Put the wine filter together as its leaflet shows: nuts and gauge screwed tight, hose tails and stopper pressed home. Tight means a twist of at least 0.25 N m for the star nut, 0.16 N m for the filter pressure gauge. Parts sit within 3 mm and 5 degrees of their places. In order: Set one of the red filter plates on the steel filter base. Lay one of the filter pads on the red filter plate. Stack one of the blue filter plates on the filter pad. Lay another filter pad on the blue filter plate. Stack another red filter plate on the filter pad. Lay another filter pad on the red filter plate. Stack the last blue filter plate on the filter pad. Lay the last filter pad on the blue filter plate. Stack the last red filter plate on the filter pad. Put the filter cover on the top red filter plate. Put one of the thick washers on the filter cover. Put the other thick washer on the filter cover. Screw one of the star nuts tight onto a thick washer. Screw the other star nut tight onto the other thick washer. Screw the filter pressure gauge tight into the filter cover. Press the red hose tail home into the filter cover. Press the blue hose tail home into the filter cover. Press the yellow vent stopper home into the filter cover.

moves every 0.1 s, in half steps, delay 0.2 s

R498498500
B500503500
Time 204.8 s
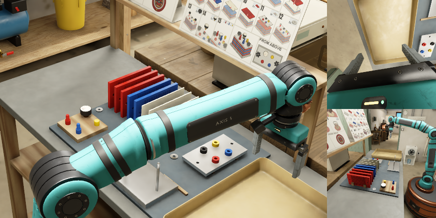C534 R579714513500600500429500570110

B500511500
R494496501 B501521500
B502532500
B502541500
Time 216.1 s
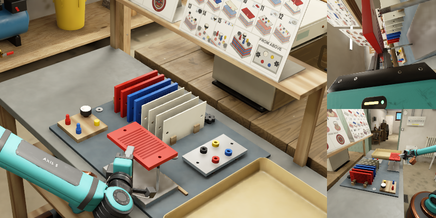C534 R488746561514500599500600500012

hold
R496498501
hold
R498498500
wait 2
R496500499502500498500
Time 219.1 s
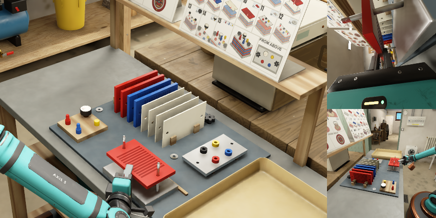C534 R487764561514499599501600501012

R498498500500500500540
R498498500500500500540
R498498500500500500540
R498498500500500500522
hold
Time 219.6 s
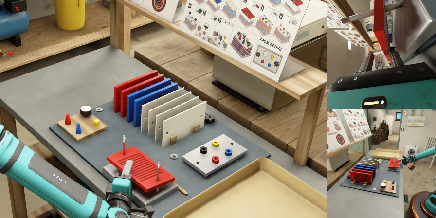C534 R487764561514500599500600500060

hold
R495498497
R485500489
R473502477
R458506465
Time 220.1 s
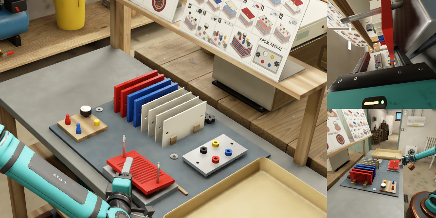C534 R486764561514500599500600500068

R451504461502500498500
R451488461499506494500
R458464465498516488500
R471436479497530484500
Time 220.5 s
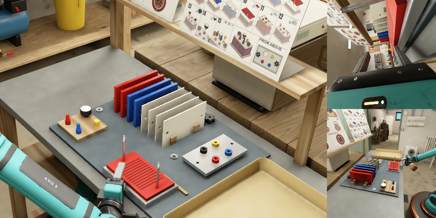C534 R479764554516499599502600500068

R487418498501544484460
R511412524507552493460
R532414547515556501460
R545424562521552514478
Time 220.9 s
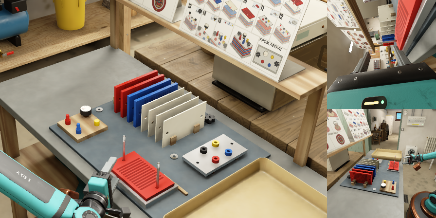C534 R477753553536497593510600499044

R553438569525546524500
R557450572529538531500
R562460575530534537500
R565466581529532545500
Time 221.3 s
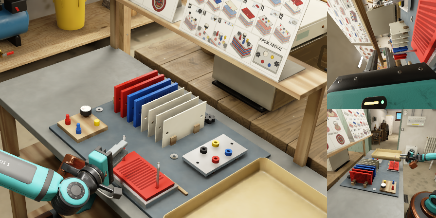C534 R486742565560491579500599510022

R568472586531532551500
R569478592530530557500
R572486598529530566500
R571494602528528570500
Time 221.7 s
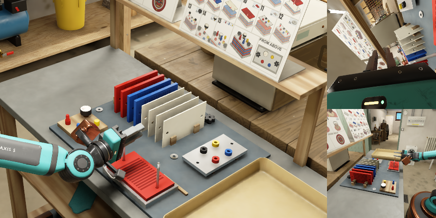C534 R499736580577500564474591532022

R570498604527526574500
R567504603525526575500
R567506599523526575500
R564510597521528575500
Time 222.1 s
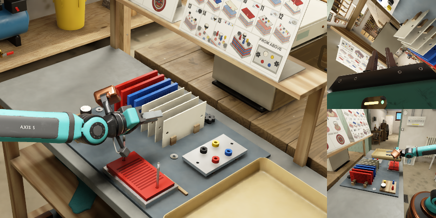C534 R510736595581522554449571549022

R562514596521528575500
R560522594519526576500
R557530591517524574500
R552542586516520572500
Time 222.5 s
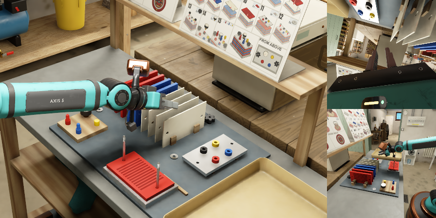C534 R521738611573551545434537566022

R542550577513514567500
R527548554510508549500
R514538530504504530500
R504522511
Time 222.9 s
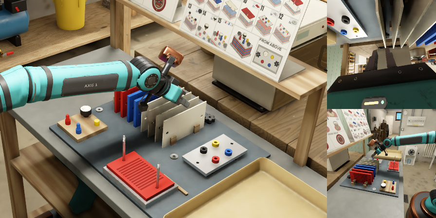C534 R529747625553573543433505574022

R501512504499500506500
hold
hold
hold
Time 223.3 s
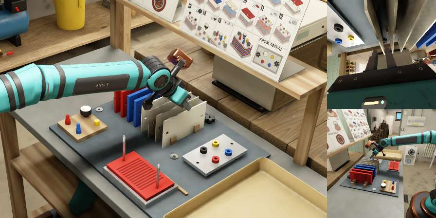C534 R529750627548577543433500574022

R498500498
R498514498
R498530498
R498542500
R498542500
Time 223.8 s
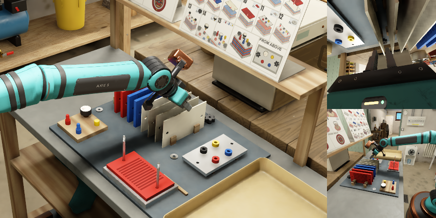C534 R529752626548577543433500574022

R498530500
R498516498
hold
R498500498502500500478
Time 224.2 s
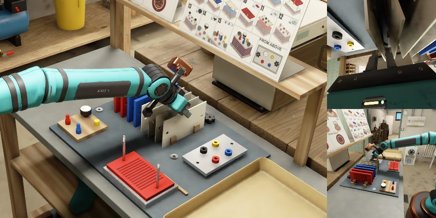C534 R529758627548577543433500574022

hold
hold
hold
R498494498
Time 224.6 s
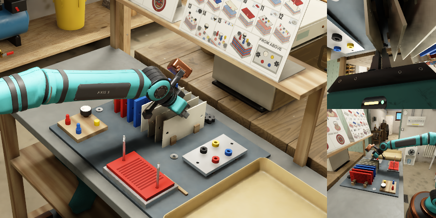C534 R529759627548576543433500574003

R498478498
R498454498
R498416500
R498384500
